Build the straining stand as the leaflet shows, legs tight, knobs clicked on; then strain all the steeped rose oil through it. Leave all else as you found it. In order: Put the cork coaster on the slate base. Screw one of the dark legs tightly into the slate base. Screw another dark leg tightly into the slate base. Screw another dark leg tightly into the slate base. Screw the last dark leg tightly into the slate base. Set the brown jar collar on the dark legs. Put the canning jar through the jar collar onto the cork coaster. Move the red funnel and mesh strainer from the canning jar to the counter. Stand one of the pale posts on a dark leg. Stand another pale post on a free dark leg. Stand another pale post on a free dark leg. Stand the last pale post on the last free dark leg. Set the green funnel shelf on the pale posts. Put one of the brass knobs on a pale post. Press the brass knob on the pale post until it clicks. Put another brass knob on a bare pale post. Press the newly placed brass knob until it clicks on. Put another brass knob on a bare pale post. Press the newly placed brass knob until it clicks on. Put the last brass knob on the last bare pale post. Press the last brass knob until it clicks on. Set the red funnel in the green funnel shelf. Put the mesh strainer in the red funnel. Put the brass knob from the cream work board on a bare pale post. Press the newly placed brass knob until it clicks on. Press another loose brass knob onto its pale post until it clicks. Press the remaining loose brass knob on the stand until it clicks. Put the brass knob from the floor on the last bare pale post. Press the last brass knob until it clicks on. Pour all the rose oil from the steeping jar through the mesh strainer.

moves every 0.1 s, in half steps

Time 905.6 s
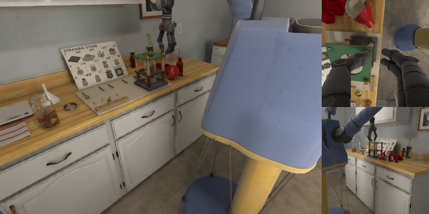C531 R502566528495600506567508426030t500473677i515525678m485526678e600456575

R492468494497508498500t500499500
R468456479497526498500
R439456461497548498500t500501499e438474466
R411474445497564498500e401476458
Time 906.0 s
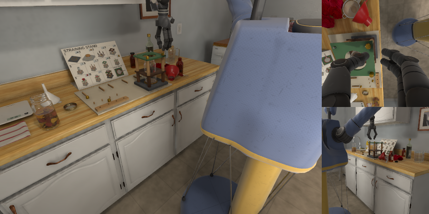C531 R495559524498600504552505414031t500472677i515525678m485526678e594453570

R395490436497572498500e385490460
R390504430497574500500e378504466
R393512429497572500500e378516468
R396520429496570502500e383524472
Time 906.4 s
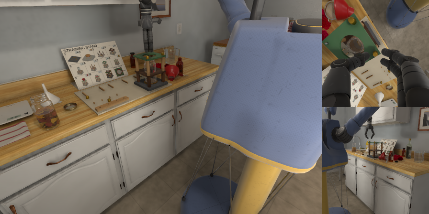C531 R473559510502600503502503400030t500473676i515525678m485526678e568451561

R397526430496568502500e386532472
R397538430498562503500e388540473
R401550433498556503500e392548474
R405562436498550506500e397556477
